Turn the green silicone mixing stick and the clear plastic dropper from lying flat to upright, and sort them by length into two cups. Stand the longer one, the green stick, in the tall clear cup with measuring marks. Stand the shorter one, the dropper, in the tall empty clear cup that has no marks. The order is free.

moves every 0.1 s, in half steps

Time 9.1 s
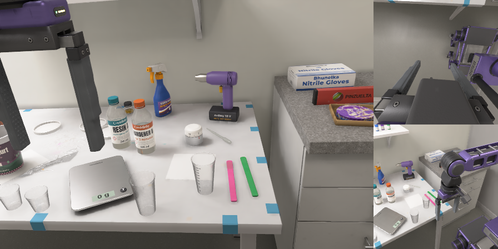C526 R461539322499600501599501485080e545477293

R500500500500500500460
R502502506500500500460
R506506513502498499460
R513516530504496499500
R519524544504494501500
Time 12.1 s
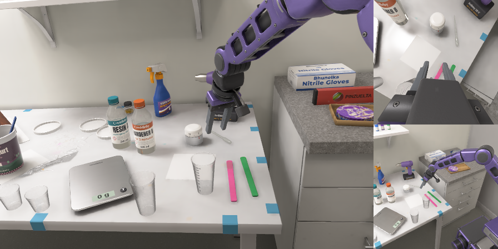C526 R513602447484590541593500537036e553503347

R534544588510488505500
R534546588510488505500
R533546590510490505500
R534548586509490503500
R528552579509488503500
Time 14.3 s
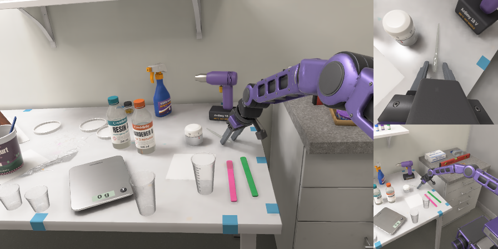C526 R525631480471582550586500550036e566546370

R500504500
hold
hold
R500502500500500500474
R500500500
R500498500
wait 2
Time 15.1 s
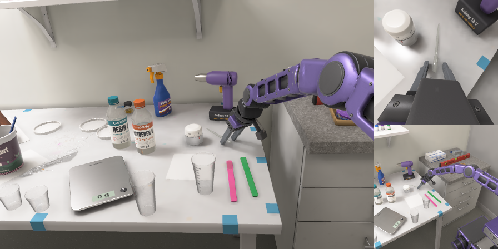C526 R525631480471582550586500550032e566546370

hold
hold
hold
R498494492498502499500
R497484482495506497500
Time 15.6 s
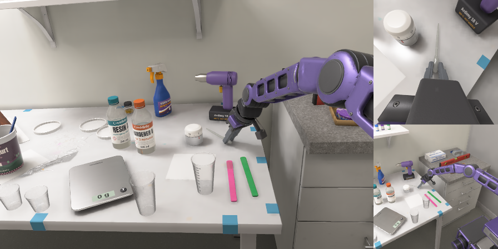C526 R524630479472582549587500549012e566545370

R496468466493512496500
R497454453490516495500
R492440438485520492500
R489432426481524491500
R481428422479528492500
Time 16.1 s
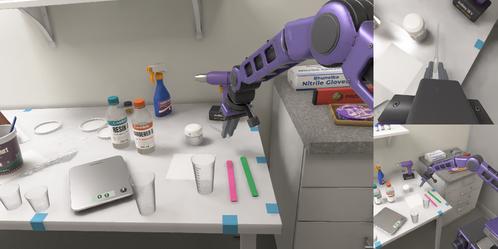C526 R522615463485589542594500533012e558524362

R475432422477528492500
R468436422475528493500
R464436421473528493500
R460438420474528495500
R458438421472528498500
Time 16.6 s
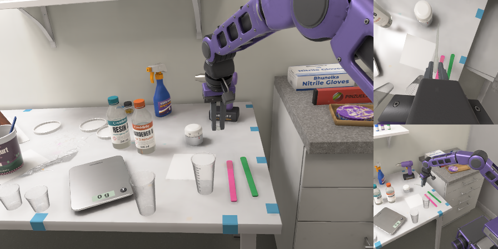C526 R513598442498597523600500507012e546511350

R458436421472528498500
R458436423473528500500
R456436421473528502500
R456438421471528502500
R453444424472528504500
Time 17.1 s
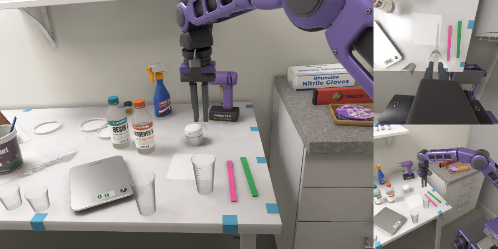C526 R501581420500600498598500481012e541506345

R450448431473528506500
R444458439473528508500
R438472447473526508500
R433484455474526510500
R430492460474526512500
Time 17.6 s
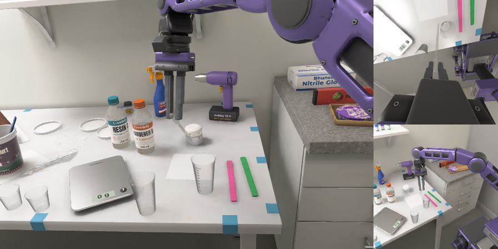C526 R485573406488596475590500456012e538509345

R429494465475526514500
R428494467475526516500
R426494468477526515500
R428494469479526514500
R436494473482524516500
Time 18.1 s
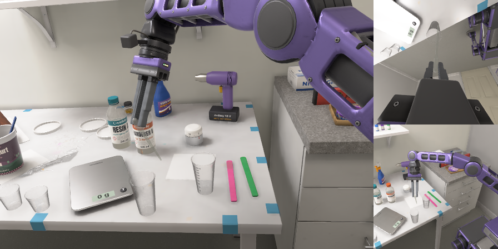C526 R465571397468586461577500436012e534516348

R448496478486520515500
R464496486490514509500
R479498492493508506500
R491498497
R498500499
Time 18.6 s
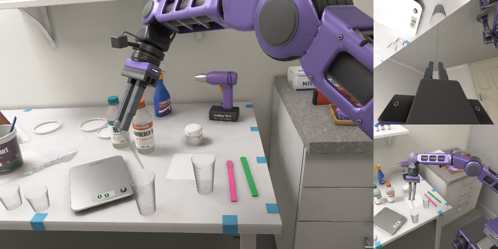C526 R458570394459581459571500429012e534516348

hold
hold
R500510500
R502524499
R502544499
R502562499
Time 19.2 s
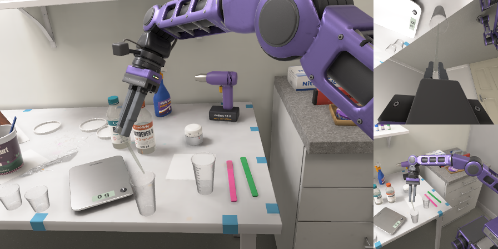C526 R458575394459581459571500429012e535516348

R501576498
R501580498
R501576498501500498500
R502568499503500497500
R502552499505500496500
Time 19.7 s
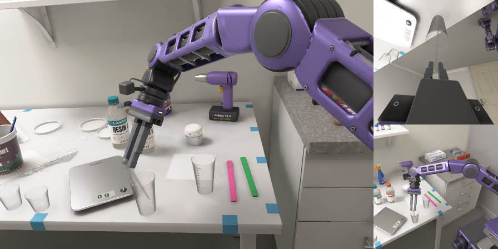C526 R458595393460582459571500430012e533520350

R500536500505500496500
R499520498505500496500
R499514498503500497500
R500508500503500497500
R501508502
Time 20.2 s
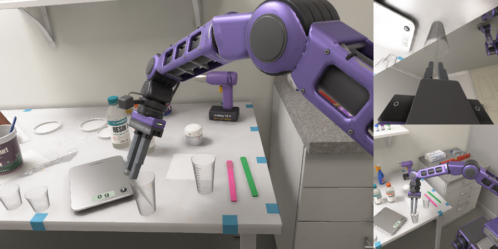C526 R458601393462584462571500430012e532521350

hold
hold
R502506501499500498524
hold
hold
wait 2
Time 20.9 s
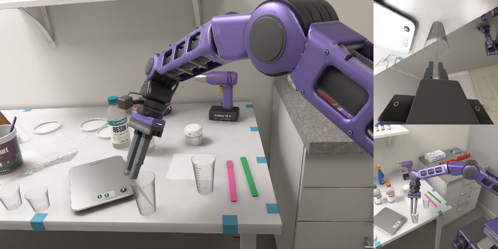C526 R458601393462585462571500430012e532521350

hold
R500504500
hold
hold
hold
R503490503
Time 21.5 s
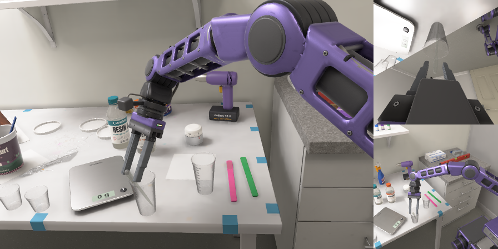C526 R458602393463585462571500430036e532521350

R506478507
R515464510502498499500
R529454512505496496500
R549444517508492493500
R566442520511488488500
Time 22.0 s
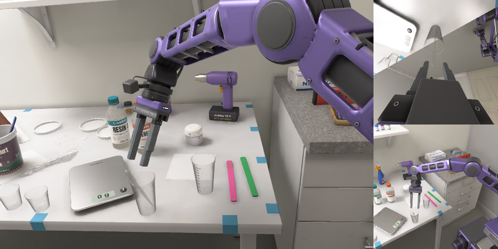C526 R465592396466587464573501432036e535516348

R584448523516484485500e516456476
R595454524520480484500
R601456524524478482500
R602458526524478482500
R601460524525478484500
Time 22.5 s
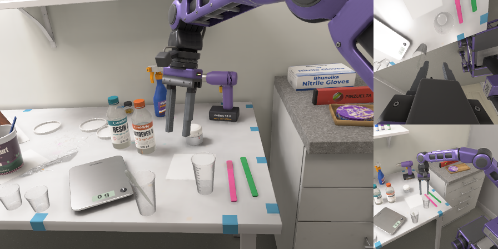C526 R490579402485596478584501446036e541502340

R599464525525478484500
R592478523526478484500
R580502522527478486500
R568532519528478488500
R557556516528478490500
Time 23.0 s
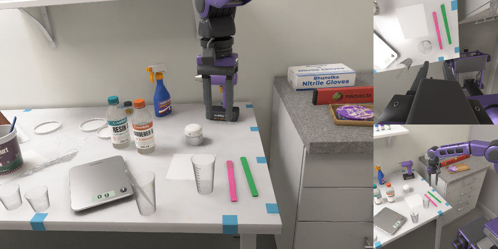C526 R514577408500600501594500465036e548490330

R546578515529478491500
R540592515529478491500
R536600514529478491500
R535598513529478493500
R538594516530478497500
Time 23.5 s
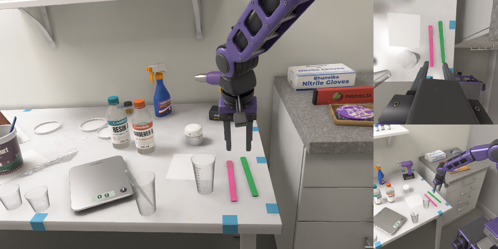C526 R525601412505596528599500485036e548489328

R538590516529480498500
R536576514525482499500
R531558512521484500500
R526538509516490499500
R514524506510494499500
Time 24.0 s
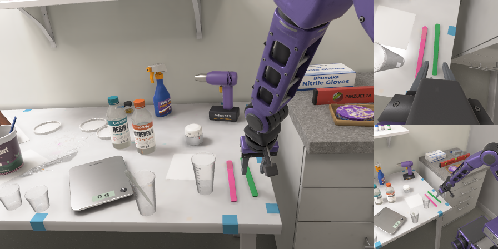C526 R534620416500588548600500501036e542494332

R507512502
hold
hold
hold
R499506502
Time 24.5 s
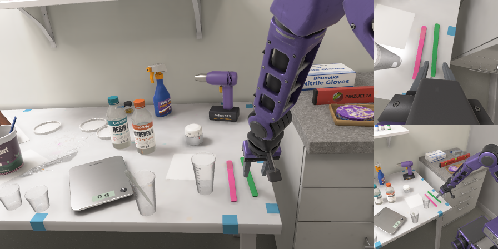C526 R534622416499587550600500502036e540495333

R498516501
R498532501
R496540501
R496538501
R498530501
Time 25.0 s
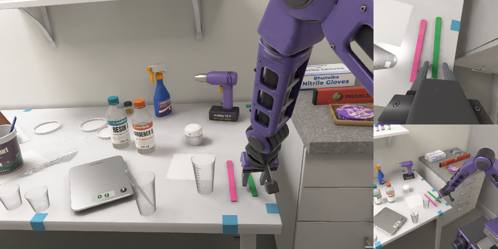C526 R534630416499587549600500502036e536501336

R500520500
R500510500
R499504498
hold
R500504500500500500500
hold
R500504500500500500464
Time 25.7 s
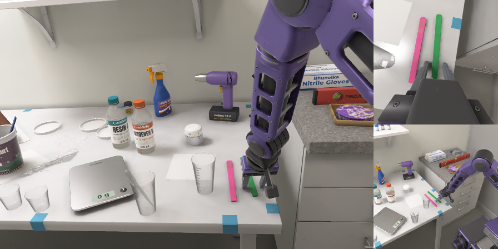C526 R533632416499587550600500502036e535503338

R500502500
hold
hold
R502500499
hold
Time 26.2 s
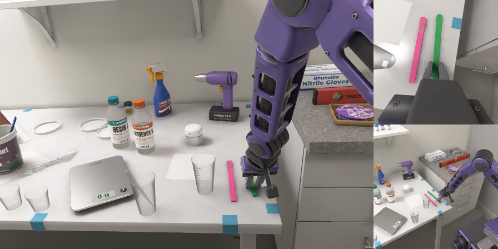C526 R533632416499587550600501502016e535503338

hold
R498490499498502499500
R496478499496504499500
R491460498490506501500
R489446497484508501500
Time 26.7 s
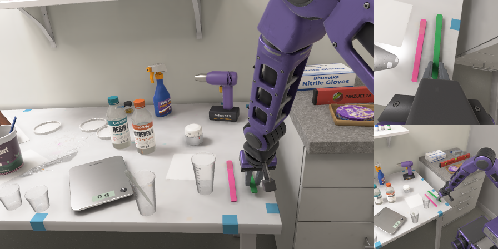C526 R533628416500589547600500499016e538499336

R486430496479512500500
R486424494475516501500
R486422494472518504500
R488426493468520505500
R487428491468520505500
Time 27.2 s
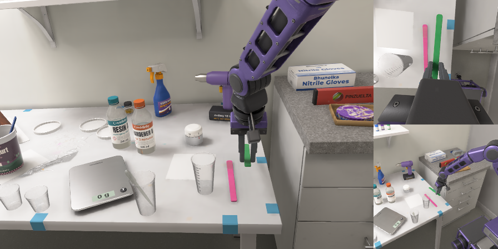C526 R529607415504597524599500484016e551492334

R487428491469520507500
R487428491469520507500
R485428492467520510500
R485428492469520509500
R487428491470520511500
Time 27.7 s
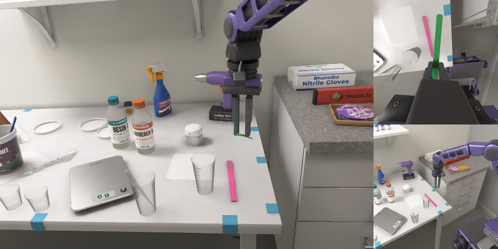C526 R526587412498600495594500465016e555493338

R483428492470520513500
R482428495470520513500
R473438493470518513500
R463448494471518515500
R448464494472520517500
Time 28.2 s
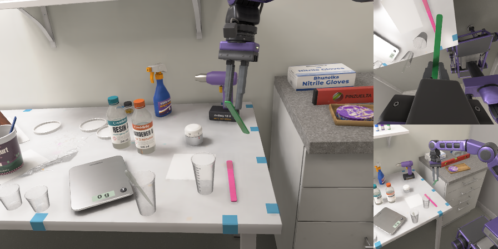C526 R519569410482594470586500449016e556501346

R438478495474520518500
R428488496474520518500
R425494495474520518500
R430498498478518517500
R443496498484514515500
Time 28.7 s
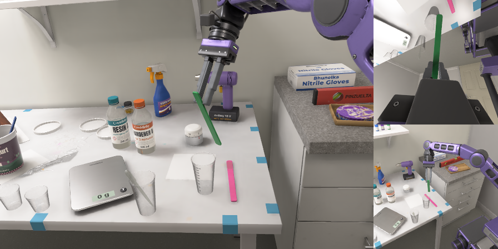C526 R501566409461580455575499434016e554513355

R460498499491510511500
R477500499494506508500
R489500499
hold
hold
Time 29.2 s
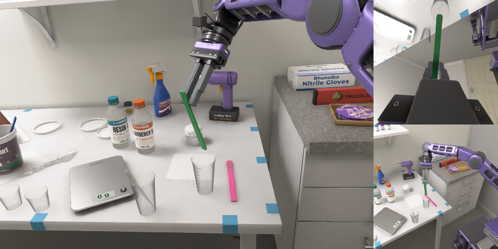C526 R495565409454575453572500431016e554516357

hold
R500514500
R500532500
R501556502
R502578501
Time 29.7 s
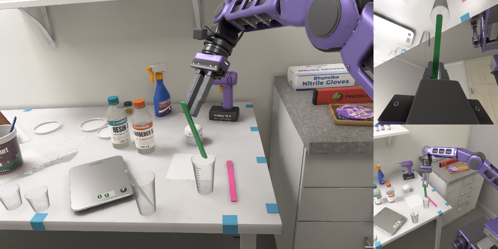C526 R495574409454575453572500431016e554517357

R502590501
R500590500
R500576500503502497500
R500560500505502494500
R500538500507500494500
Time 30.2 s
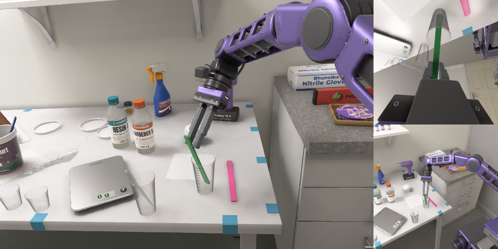C526 R495595409456577454572500430016e553521359

R500526500507500494500
R500514500505500494500
R500506500503500497500
R500506500
hold
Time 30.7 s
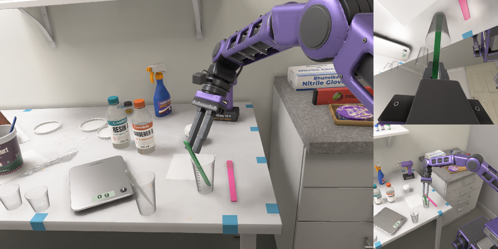C526 R495597409458580457572500430016e552520359

hold
R501506502500500500521
hold
hold
hold
hold
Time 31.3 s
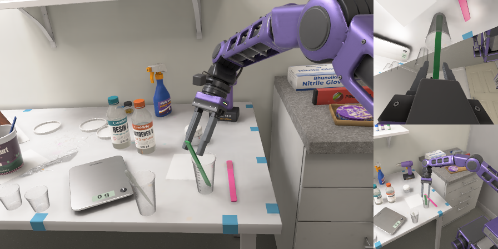C526 R495598409458580457572500430037e552521359

hold
R502490501
R506480505
R512462511
R516446518
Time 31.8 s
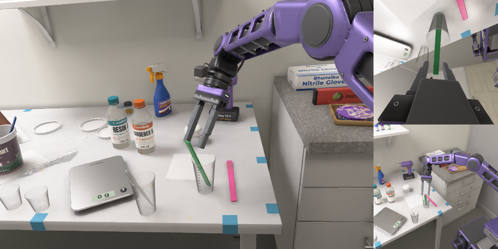C526 R497591411458580457572500430037e553520358

R522430525
R525424528500500500540
R527430527500500500540
R521442523500500500537
R515460516
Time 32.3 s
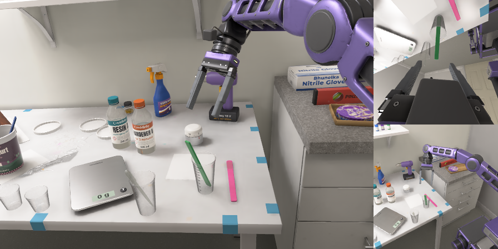C526 R503573418458580457572501430079e555522360

R509476510
R506488505
hold
hold
hold
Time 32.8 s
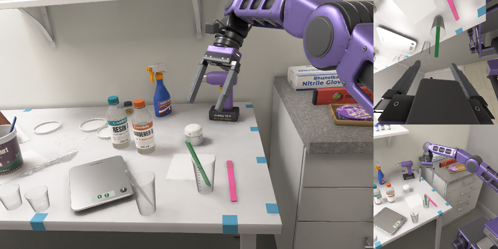C526 R504571419458580457572500430080e555525362

hold
hold
hold
hold
hold
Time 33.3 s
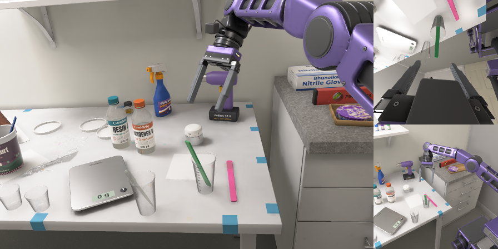C526 R504571419458580457572500430080e555525362

done
